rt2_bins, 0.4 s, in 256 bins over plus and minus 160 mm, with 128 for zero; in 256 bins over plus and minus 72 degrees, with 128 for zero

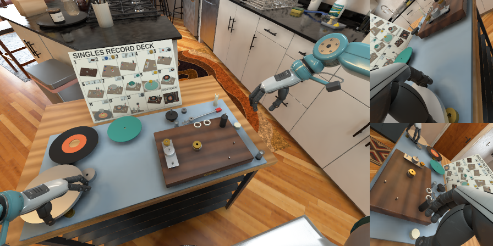R 455 -412 172, -1 0 -100, 43 90 0, 38, tips 15 21 124, 24 74 125, 6 73 126. L 382 257 42, 1 1 -100, -67 74 0, 96, tips 15 10 123, 24 -103 125, 6 -105 126. Base. Head -18 49. Camera 143 -24 560, 63 -20 -75, -30 -95 0

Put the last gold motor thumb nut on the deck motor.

0 128 128 128 128 128 128 155 128 128 128 128 128 128 128 128 128 128 128 129 128 128 128 0 128 128 128 128 128 128 128 128 128 128 128 128 128 128
